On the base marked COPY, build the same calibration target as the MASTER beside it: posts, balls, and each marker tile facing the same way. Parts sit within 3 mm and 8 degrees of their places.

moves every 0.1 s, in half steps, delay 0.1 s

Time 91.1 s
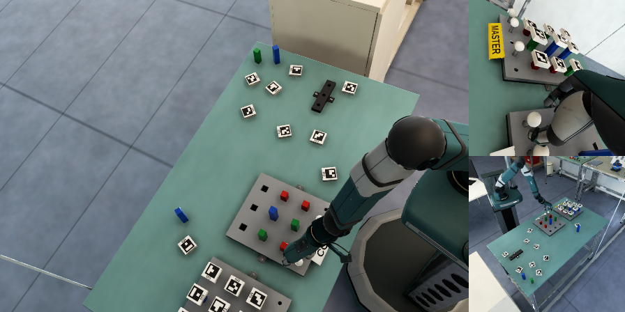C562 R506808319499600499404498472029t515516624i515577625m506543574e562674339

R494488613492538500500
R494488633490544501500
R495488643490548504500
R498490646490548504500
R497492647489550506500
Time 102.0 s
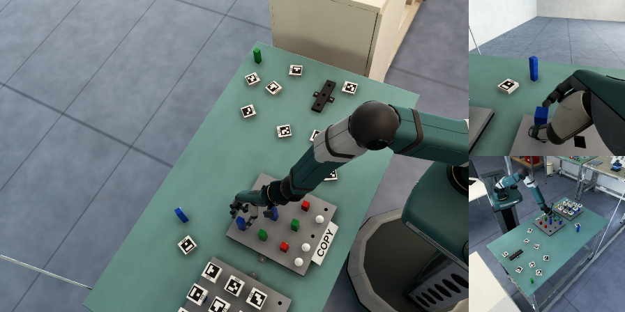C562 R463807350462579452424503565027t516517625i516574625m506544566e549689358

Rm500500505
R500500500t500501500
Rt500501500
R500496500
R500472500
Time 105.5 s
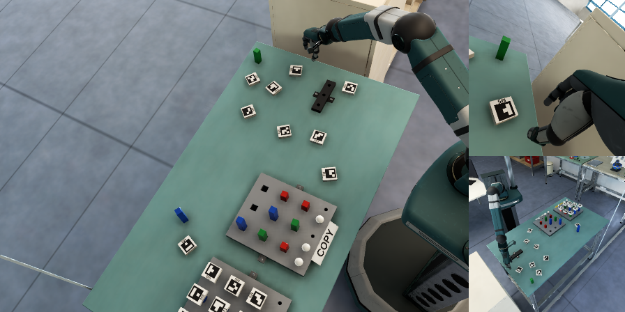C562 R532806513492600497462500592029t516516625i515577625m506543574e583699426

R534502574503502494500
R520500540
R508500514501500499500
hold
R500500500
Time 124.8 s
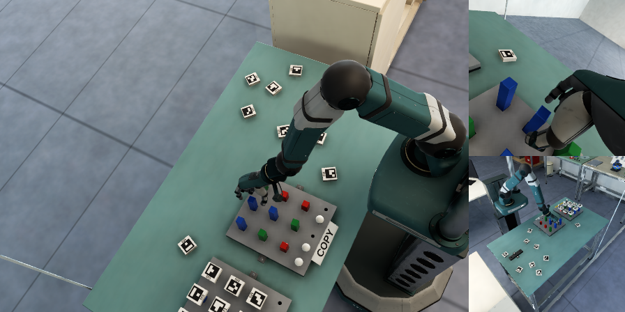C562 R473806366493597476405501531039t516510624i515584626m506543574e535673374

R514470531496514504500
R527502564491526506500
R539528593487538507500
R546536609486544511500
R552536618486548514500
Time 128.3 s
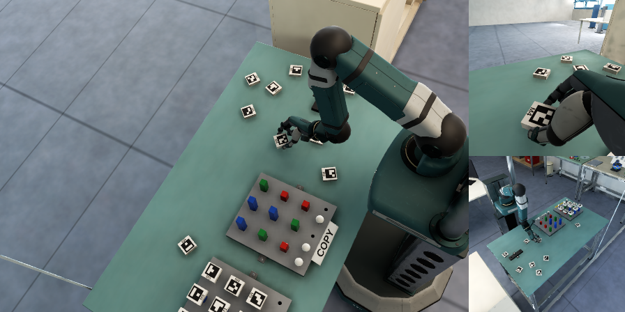C562 R499815423437576480469499595026t515517624i515573625m507543568e533692415

R469454381500466500500
R468454380500466500500m500500497
R466456378500466500500
R466460375500466500500
R466464375500464500500m500501498
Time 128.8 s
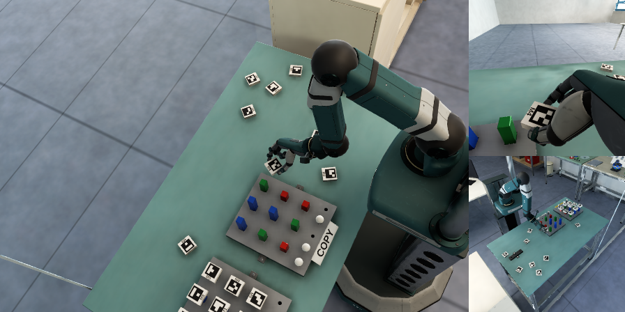C562 R492804393446576464443499582026t515517625i515573625m507543564e532680393

R466468373500464500500
R466474373500464500500
R468482371500466500500
R466498373500468500500
R468514377499470501500
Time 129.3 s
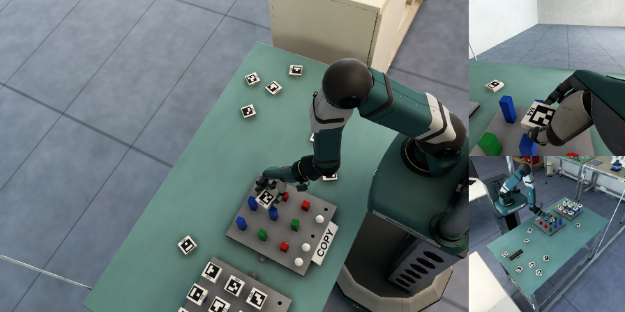C562 R484798361460577450421499562027t515517625i515573625m507544563e536672374

R475524398500476500500
R482524422500482500500
R492516455
R499506482499496501500
Rt500509499i501492499m500501500
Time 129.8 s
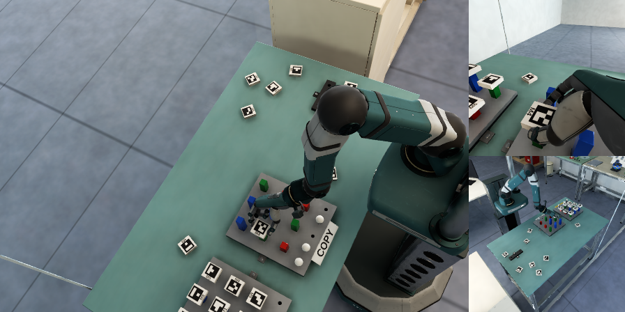C562 R479803342468577445412498548027t515517625i515573625m507544563e532677362

Rt500506499i501495499m500500501
Rt500505499i501496499m500500502
Rm500499503
R500504497t501506499i501494499
R503510494499500499500t501507499i501492499
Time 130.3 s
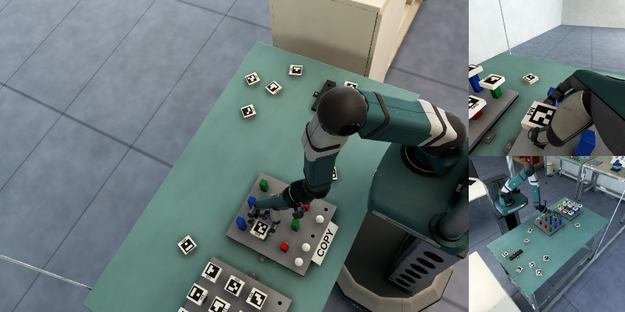C562 R479803342468577444412498548027t515517624i515574625m507544565e532677361

R503514494497500500500t501508499m500500499
R503512497t501509499i501491499m500501498
R501510499t501510499i501490499
R500510500
R500514500i501490498m500500499
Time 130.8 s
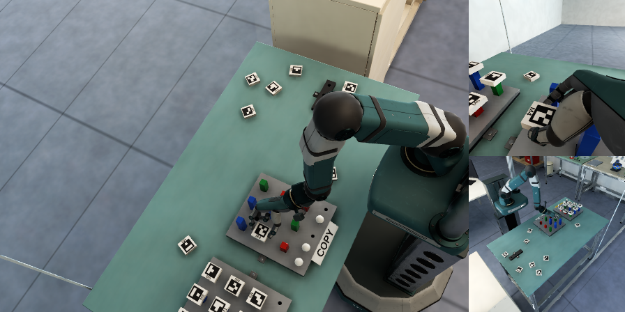C562 R480806341468576443412499548027t515517624i515573626m507545564e530680360

R501516501499502499500
R501514501t500507500i500493499
Rt500508499i500492499
Rt501509499
R500502500t500510498i501490498
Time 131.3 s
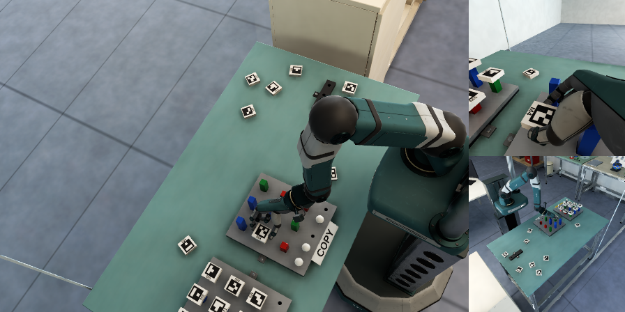C562 R480808341468576443413499549027t515517624i515573626m507545563e528683360

Rt500508499i501491498
Rt500504500i501495500
R500500500t500500501i500501500
Rt500498500i500503500
R500500500t500496500i500504500
Rt500491500i500510500m500499503
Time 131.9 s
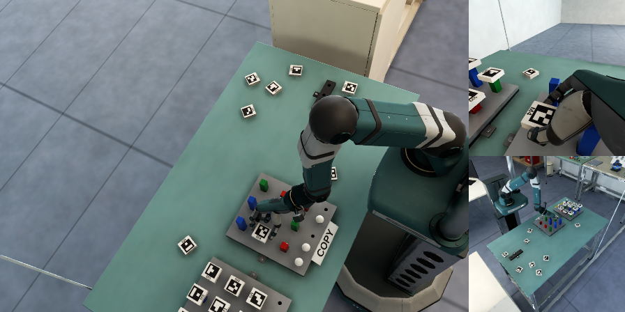C562 R480809341468576443413500549029t515516625i515575626m507545563e528683360

Rt500494500m500500506
Rt500497500i500505500m500500506
Rm500500506
Rm500499505
Rm500499504
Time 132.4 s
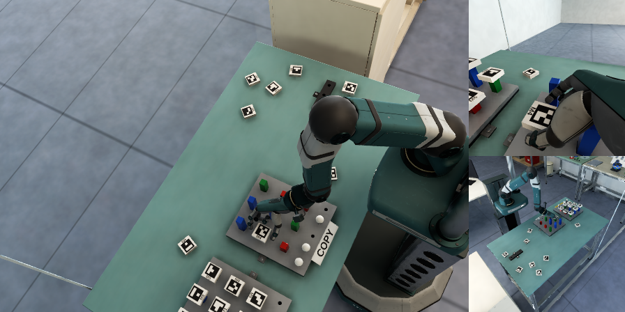C562 R480809341468576443413500549040t515509625i515584626m507544570e528683360

R500488500
R500468500
R484458499507494501500m500500501
R456460496524484501500
R428474493538472502500
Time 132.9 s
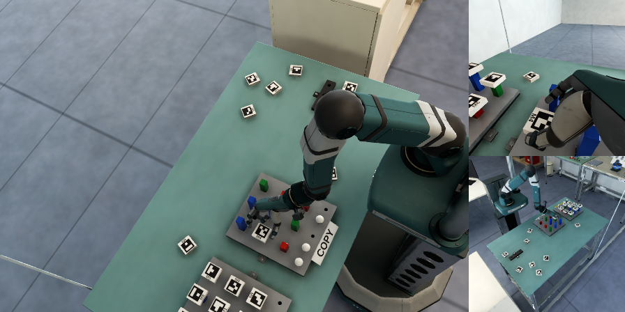C562 R479803341468576444412498548039t515509625i515584626m507543574e532678361

R410490488549462502500
R401510488555456502500
R398524488555454502500
R398534488554454503500
R401538488552452504500
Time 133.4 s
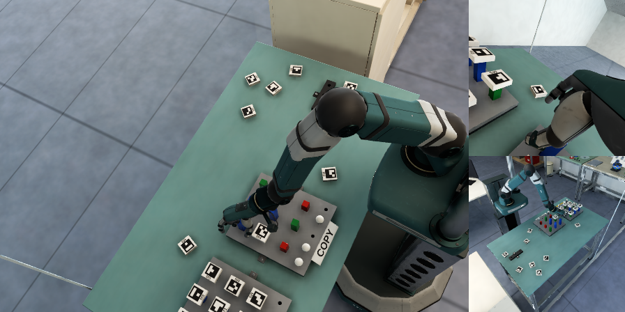C562 R457803339481594472402484512039t515509625i515584626m507543574e531679361

R404540488552452504500
R404542488551450503500
R404542488551450503500
R404544488548450503500
R417542490542454503500
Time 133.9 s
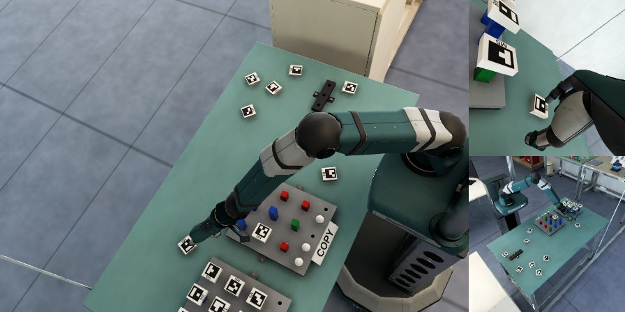C562 R431814337483598510408488462039t515509625i515584626m507543574e520697358

R435538491534462503500
R458528494523476503500
R480514497
R494504500501498501500
hold
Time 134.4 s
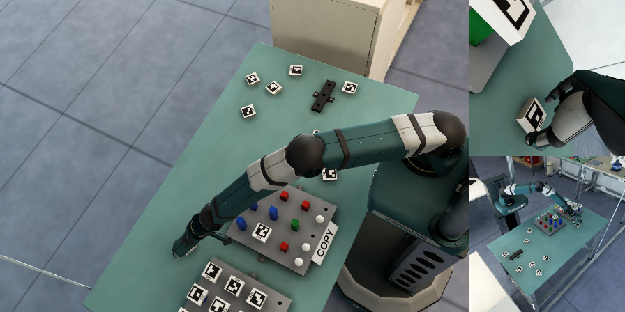C562 R416822336477593530423501437039t515509625i515584626m507543574e515715356

hold
R501508501500500503500t500504500i500496500
R501514504
R501518504i500496500
R500516503t500503500i500495500
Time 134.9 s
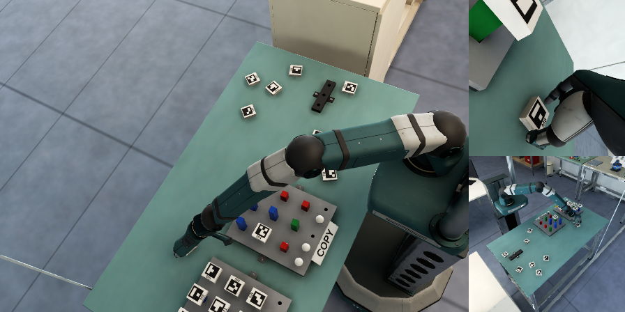C562 R416824337475592530423500436034t515512625i515581626m507543574e514715356

Rt500503500i500495500
R500504500t500504500i500495500
Rt500504500i500494500
Rt500504500i500494500
Rt500501500i500498500
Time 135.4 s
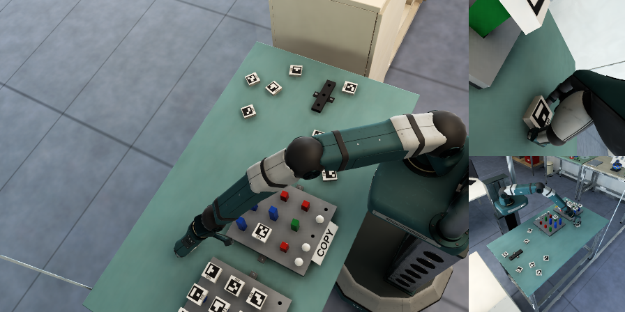C562 R416825337475592530423500437028t515515625i515574626m507543574e514717356

Rt501505499i501495499m500500499
Rt501509499i501491498m500500497
R500500500499502499500t501510499i501490498
R496500504487516493500t501511498i501490498m500500497
R489500508477532486500m500500497
R486500511466548483500t501509499i501492499m500500497
R484500513459556481500t501506499i501494499m500500497
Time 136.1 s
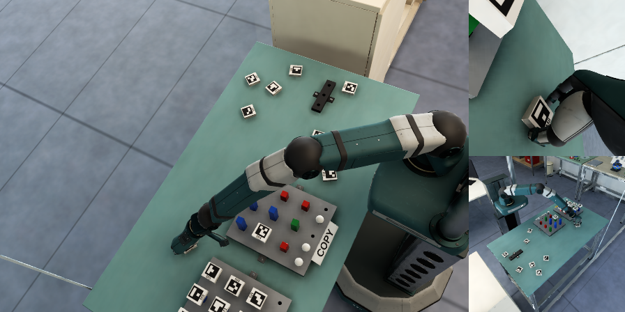C562 R415825338486596522414499449026t515516624i515572625m507543570e514719357

R487500516456562484500t501505500i500495499m500500497
R489502517455564489500t502507500i501494499
R493502516453564496500t501508499i500493499m500501498
R496502513453562501500t502509499i501492499m500501498
R500504511452560505500t502510499i501491499m500501498
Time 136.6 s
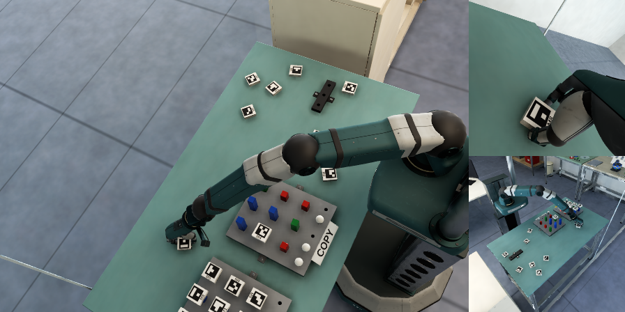C562 R413825340498599486400499503027t515516624i515573625m507544566e513722361

R506506511449558511500i501489498m500501498
R508506509448554518500t501510499
R508508509448548524500m500500499
R507508507455538522500t500510499m500500499
R507508504463528520500
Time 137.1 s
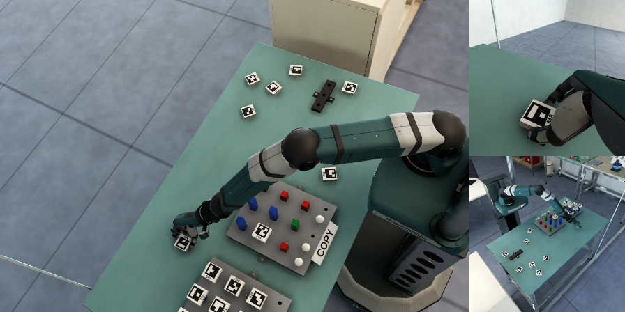C562 R413826341471582450413499549027t516516624i514572625m507545563e513719363

R504506501479514513500
hold
hold
Rt500508499i501493499
Rt500503500i500498500
R500500500t500499500i500501500
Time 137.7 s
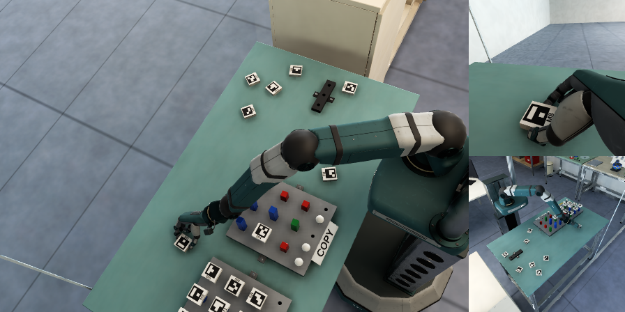C562 R413826341460572443418500557027t516516625i515572625m507545563e512720363

Rt500497500i500503500
Rt500495500i500505500
Rt500491500i500512500m500499505
Rt499491500i500513500m500499506
Rt499493499i500511499m500500506
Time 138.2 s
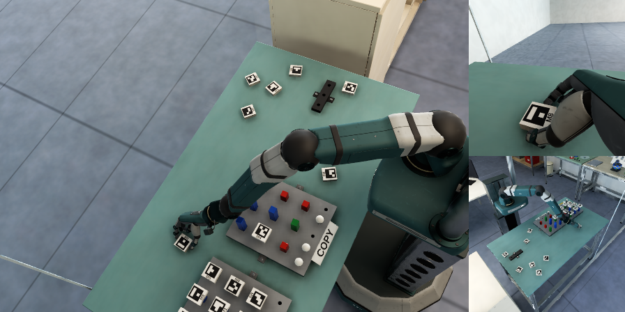C562 R413826341460572444418500557035t516511625i515578626m507545564e512720363

Rt499497499i500504499m500500506
Rt499499500i500498500m500500505
R500498500501498499500t499501500i500496500m500499504
R499486499514490492500
R496474496530478485500t499502500i500498500
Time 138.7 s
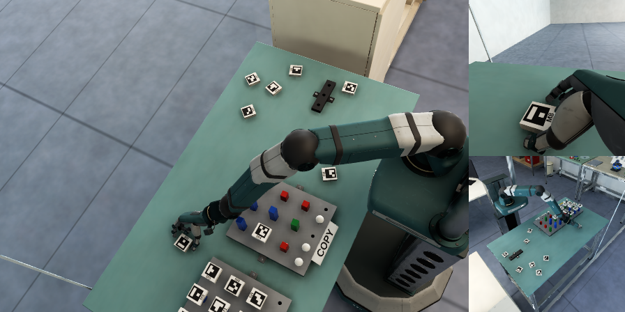C562 R413826341461573444418500557045t515505624i515586625m507544573e512720363

R493472490545464478500t500504500
R492480489554450475500
R493490490558440479500
R494494491558436485500
R497496492555432493500
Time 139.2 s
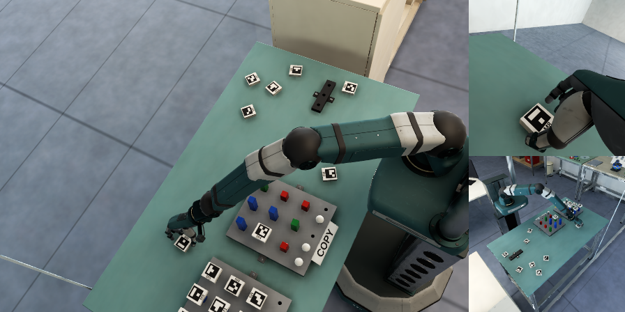C562 R413822340491595469403499525039t515509624i515584625m507543574e513717362

R499496490554430500500
R503500489551430509500
R504502487549430513500
R506502489549432521500
R507502493548434528500
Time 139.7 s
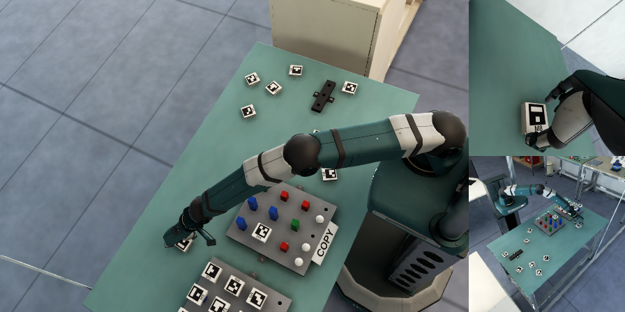C562 R413822339494599514407499463039t515509624i515584625m507543574e513719359

R511504494548438537500
R511504494547444541500
R511506497538456538500
R507504499528470531500
R504502501515484518500
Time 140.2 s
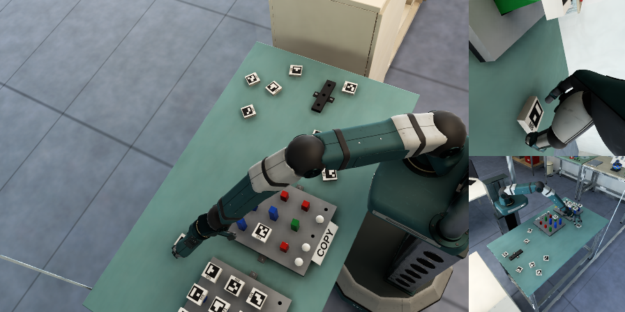C562 R414822338452579538438500422039t515509624i515584625m507543574e515715356

R501500501507494507500
hold
R500500500
R500502500t500505500i500494500
R499508501
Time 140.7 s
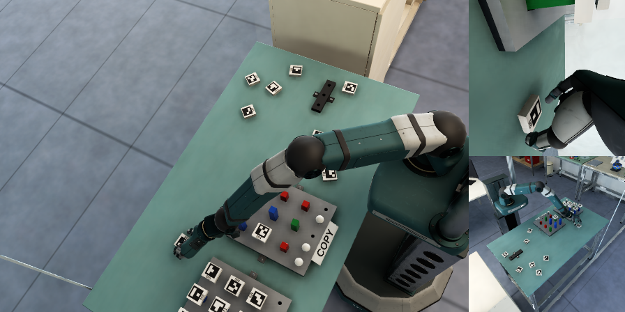C562 R414822338443572540444501417039t515509624i515583625m507543574e515715356

R497516503499502501500
R499520501t500504500i500495500
R500518500i500495500
R500510500t500503500
Rt500504500i500496500
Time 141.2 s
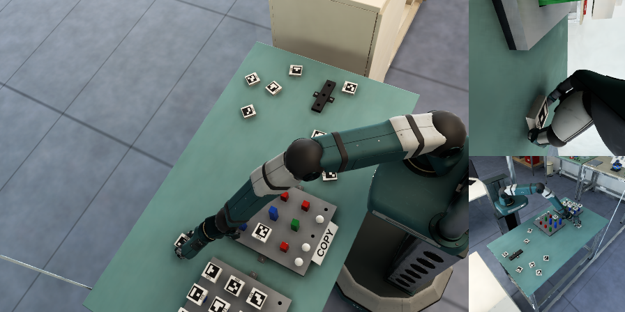C562 R413826338443572540443500418029t514515624i515575625m507543574e514718356

Rt501502500i501498500
Rt501506499i501494499m500500498
Rt501508499i501491499m500500497
R500500500497502497500m500500497
R499498501489512486500t501509499i501490498m500500497
R494498503477522474500m500500497
R490496504468534465500m500500497
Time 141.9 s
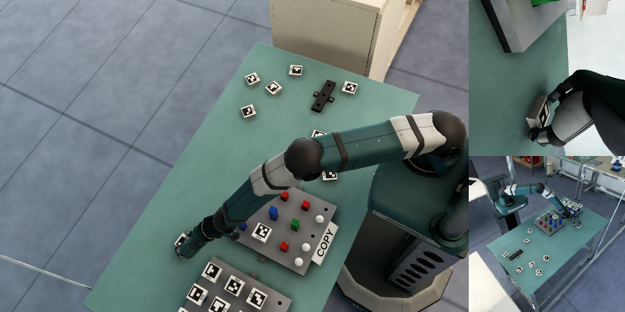C562 R413826339449577538439499421026t514517624i515573625m507543570e514719356

R490496504462544462500i501491499m500500497
R491498506459552465500
R493498504458556469500t503510499m500500497
R493500507456558476500
R494502508458560483500
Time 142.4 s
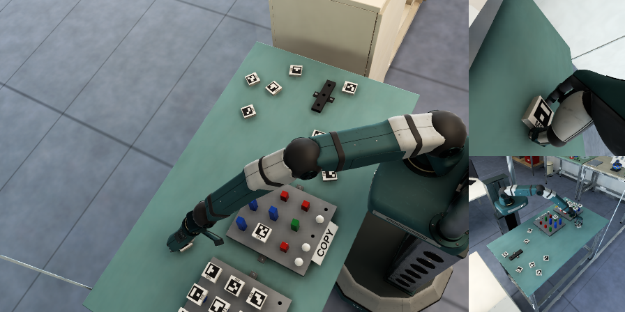C562 R413825339489597520411500454026t515517624i515573625m507543566e513722358

R496502510456560487500m500501498
R499502510456562493500
R501504510455562497500
R503504511452560503500
R504504510452558508500
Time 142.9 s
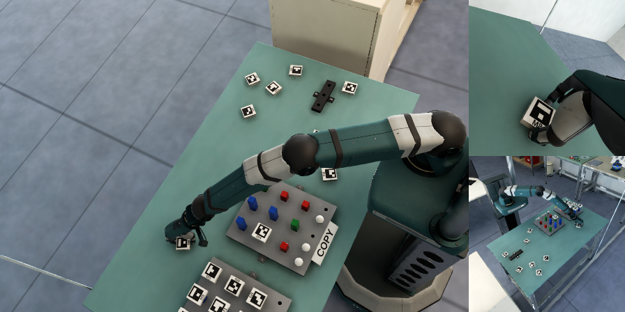C562 R413826340498598482400500508027t515517624i515573625m507544563e512722361

R506506509449556514500
R507508507449552520500
R508510509449546525500
R508510506456536524500
R507506504469524520500
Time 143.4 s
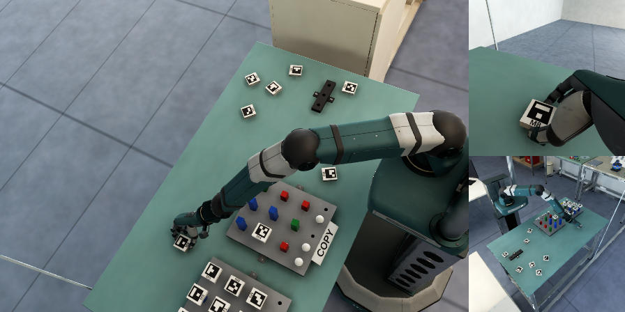C562 R413826341469580448414500552027t516517624i515573625m507544563e513719363

R501492501496504504500
R497474497521484487500
R493464493538470479500
R493468493543462478500t499509499m500501499
R496480496530472485500
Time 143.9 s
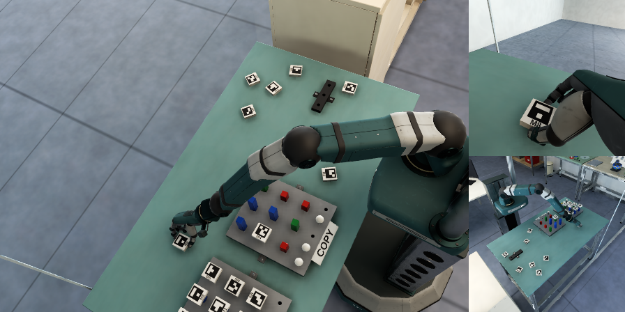C562 R413822340476585454411500545027t516517624i515573625m507544563e513716363

hold
R500498500503498500500
hold
R500500500500500500500
R506496503
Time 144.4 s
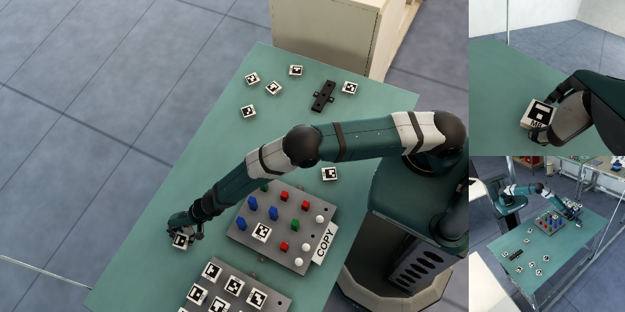C562 R413820340484591460407500537027t515517624i515573625m507545562e513715363

R527482513500502500500
R552464524500504500500
R580452536499506501500
R600450544497506500500
R613452548499508499500
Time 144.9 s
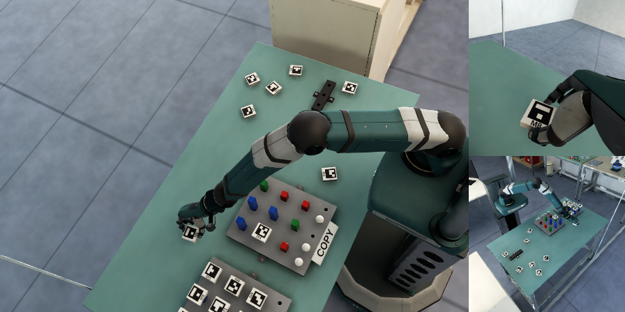C562 R425813346482590460408499539027t515517624i515573625m507545562e517702364

R614452550499508499500
R614452550499510499500
R614456550497510500500
R616466548497510500500
R614476550499510499500
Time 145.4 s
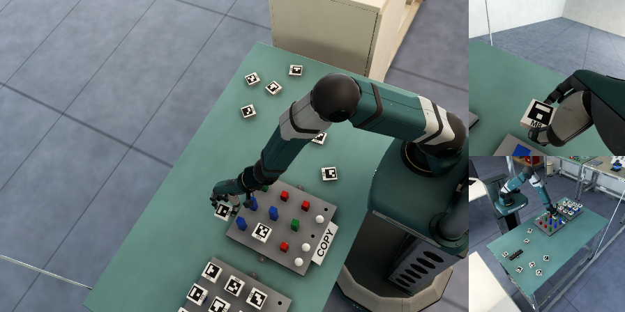C562 R454801359478589460412499547027t515517624i515573625m507545562e530679370

R597486541499510499500
R575494533499508499500
R541498519
R516500507
hold
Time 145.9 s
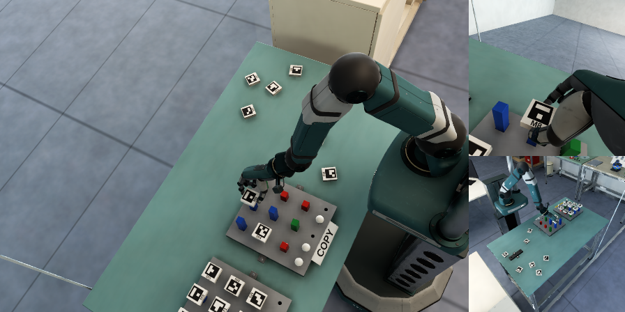C562 R473798367476589461415500553027t514517624i515573625m507545562e539669375

hold
R499504501
R499512501500502500500
R500518500
R501520501
R500518500500500500500
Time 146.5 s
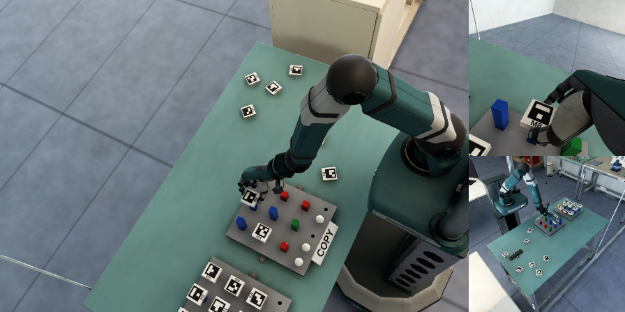C562 R473800367476589461415501553027t514517624i515573625m507545562e537671375

R500518500
hold
Rt502510499
hold
hold
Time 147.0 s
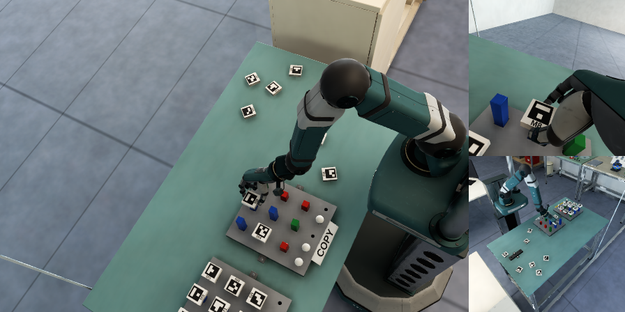C562 R473804367476589461415501553027t515517624i515573625m507545562e535673375

Rt500505499i500495499
Rt499500500i500499500
Rt499498500i500502500
Rt499496500i500504500
Rt500492500i500511500m500499503
Rm500499506
Rt500497500i500506500
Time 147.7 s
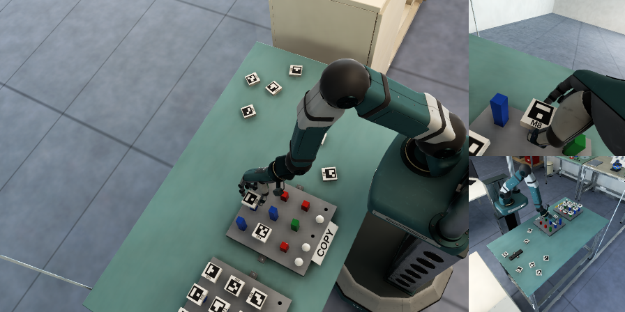C562 R473804367476589461415501553034t515512624i515578626m507545563e535673375

Ri500501500m500500506
Rt500501500m500500506
Rm500499505
R500490500
R500474500
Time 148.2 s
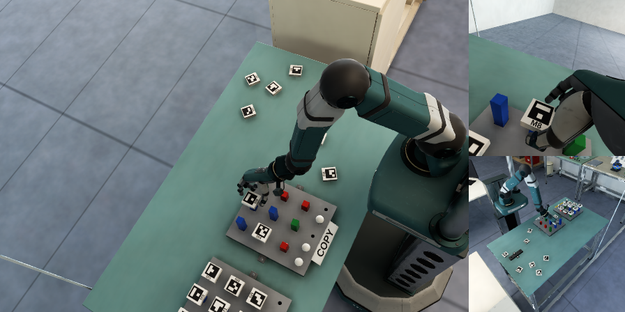C562 R473804367476589461415501553039t515509624i515584626m507544573e535673375

R500468520507498501500
R500476551520492503500
R497494585534486503500m500500501
R494514607544480504500
R495528620549478502500
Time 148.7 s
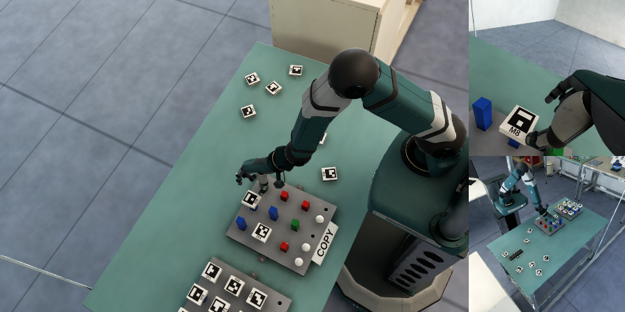C562 R472799377476593471413493548039t515509624i515584626m507543574e539670379

R497534624552478499500
R495534626554478497500
R495534626555478496500
R497534624555478493500
R497536624555478490500
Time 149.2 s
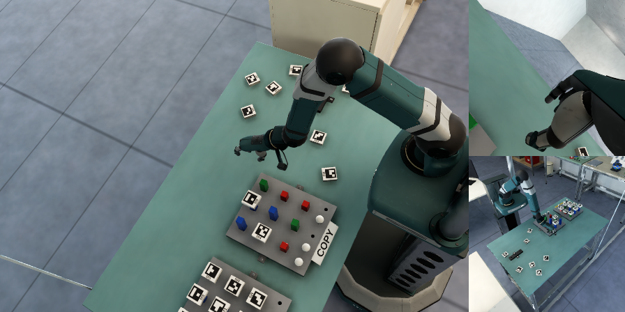C562 R471807409479597511405477522039t515509624i515584626m507543574e534677393

R497536627557478489500
R497538627555478487500
R497538624555478485500
R498540623555478482500
R498536612550482482500
